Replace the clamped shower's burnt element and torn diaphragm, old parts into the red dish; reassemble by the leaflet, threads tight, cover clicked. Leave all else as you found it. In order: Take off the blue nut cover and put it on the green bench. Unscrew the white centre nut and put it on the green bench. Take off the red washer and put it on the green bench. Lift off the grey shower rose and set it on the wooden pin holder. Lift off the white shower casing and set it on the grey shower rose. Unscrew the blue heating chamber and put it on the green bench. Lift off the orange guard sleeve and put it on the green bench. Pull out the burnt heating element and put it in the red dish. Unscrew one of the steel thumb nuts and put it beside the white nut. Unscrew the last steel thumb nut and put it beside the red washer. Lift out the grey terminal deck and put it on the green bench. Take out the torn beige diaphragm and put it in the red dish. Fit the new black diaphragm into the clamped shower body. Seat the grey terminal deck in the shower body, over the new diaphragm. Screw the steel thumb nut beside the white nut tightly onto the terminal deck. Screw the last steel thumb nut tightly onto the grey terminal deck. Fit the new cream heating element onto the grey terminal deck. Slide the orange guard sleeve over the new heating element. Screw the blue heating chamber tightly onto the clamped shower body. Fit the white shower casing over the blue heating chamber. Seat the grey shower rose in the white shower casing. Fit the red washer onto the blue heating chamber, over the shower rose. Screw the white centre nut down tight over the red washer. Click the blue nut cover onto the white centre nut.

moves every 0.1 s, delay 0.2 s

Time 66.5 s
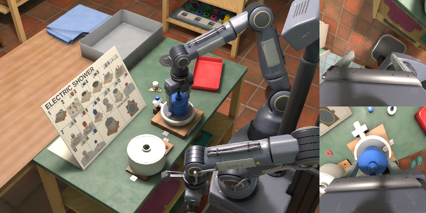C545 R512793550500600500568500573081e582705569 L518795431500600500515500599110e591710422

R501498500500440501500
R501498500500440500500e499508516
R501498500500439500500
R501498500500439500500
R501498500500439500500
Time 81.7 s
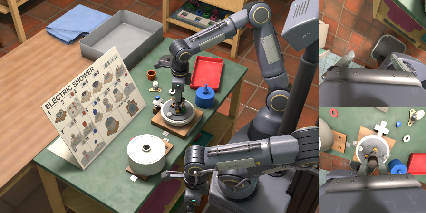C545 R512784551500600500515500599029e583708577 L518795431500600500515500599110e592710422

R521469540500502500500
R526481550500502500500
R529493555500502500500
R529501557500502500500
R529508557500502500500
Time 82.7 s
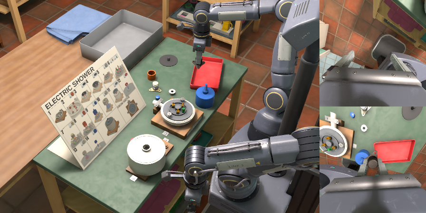C545 R536776597500600500522500598029e610703579 L519795431500600500515500599110e591710422

R527526552e505507513
R525528549501502500500e502509516
R524532547501502500500
R520533540
R514531527
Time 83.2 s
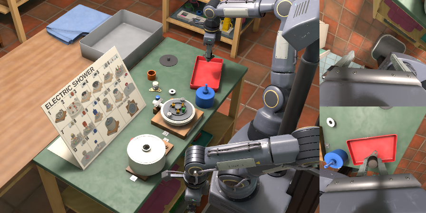C545 R552792626500600500526500597029e613707586 L519795431500600500515500599110e592710422

R508525514500501500500
R503514504
hold
hold
hold
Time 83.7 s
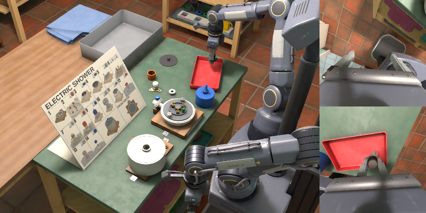C545 R556803634500600499527501596029e612711591 L519795432500600500515500599110e592710422

hold
hold
R500499499
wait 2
R501507502
R501515504
R502522503
R501523501
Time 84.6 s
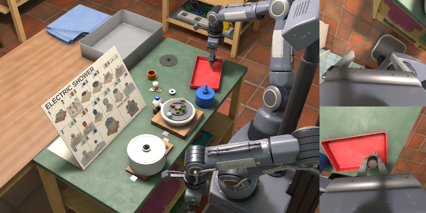C545 R556805635500600499527500596029e611712593 L519795431500600500515500599110e592710422

R500519500
R500513500
R500507499
hold
hold
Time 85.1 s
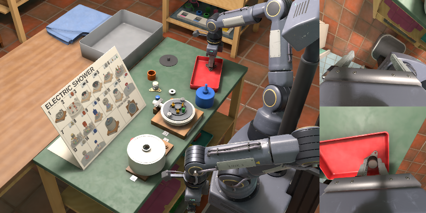C545 R556814636500600499527500596029e609714596 L519795431500600500515500599110e592710422

hold
R500499500500500500511
hold
hold
hold
R501498499
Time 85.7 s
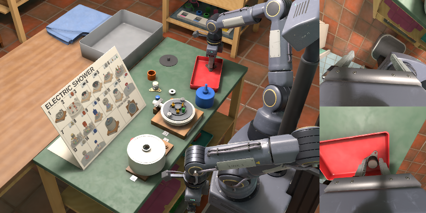C545 R556814636500600500527500596040e609715596 L519795431500600500515500599110e592710422

R501489499
R500478499
R499468498501502501500
R498465494500506500489
R491461481500515500500
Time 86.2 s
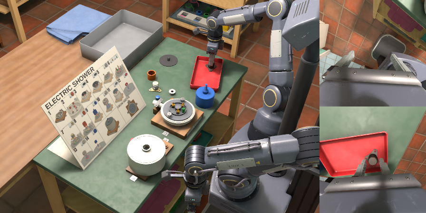C545 R556809635500600500527500596040e610713594 L519795431500600500515500599110e592710422

R483460468500522500500
R476464456500528500500
R474471451500532500500
R472476447500535500500
R472480446499537500500
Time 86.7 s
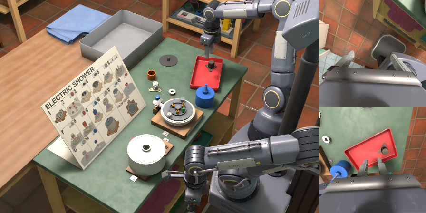C545 R546788618500600501564500577029e612705582 L519795431500600500515500599110e592710422

R471483446499539500500
R470485445499541500500
R470487445500542501500e484499495
R471489445500543501500
R470491444499544500500
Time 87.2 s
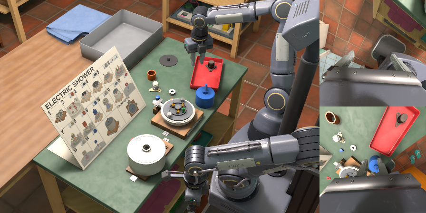C545 R532780593500600500597500525029e607703578 L518795431500600500515500599110e592710423

R470492444499543500500
R470495444500541501500
R471497444500541501500
R470501443499540501500
R471505446499538501500
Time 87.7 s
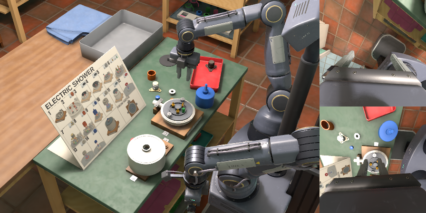C545 R514776561500600501584500445029e590703571 L518795431500600500515500599110e592710423

R475512454500533500500
R482519466500527500500
R491530481500522501500e483503483
R497538493500520501500e490498474
R501539500499517500500e493497465
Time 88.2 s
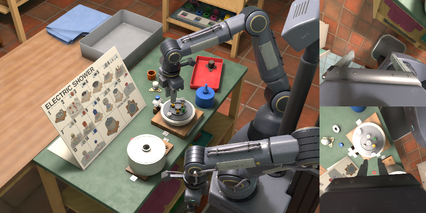C545 R503784540500600501543500410029e575705560 L518795431500600500515500599110e592710423

R501533501499514501500e493498465
R501527502500510501500e493501475
R501519501500506501471e493502485
R501511501
hold
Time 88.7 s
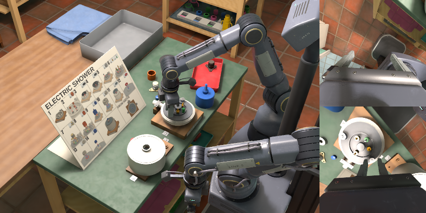C545 R503801540500600500522500402029e571705546 L518795431500600500515500599110e592710422

R501500501500500500500
hold
hold
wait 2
R501499499500475500500e500500498
R501499499500450500500
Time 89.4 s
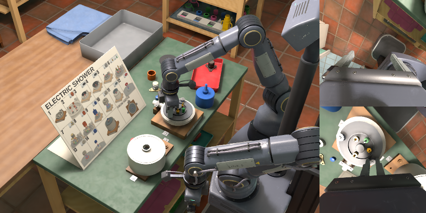C545 R502802541500600500521500402017e571705546 L518795431500600500515500599110e591710423

R501499499500439500500
R501499499500437500500
R501499499500437500500
R501499499500438500500
R501499499500438500500
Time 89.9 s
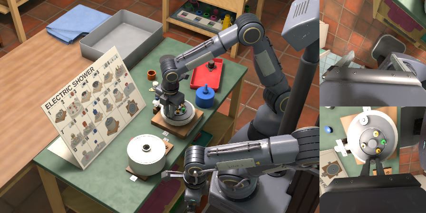C545 R503802541500600500590500455017e570706552 L518795431500600500515500599110e592710422

R501499499500437500500
R501499499500438500500
R500499499500437500500
R500499499500438499500
R500499499500437499500
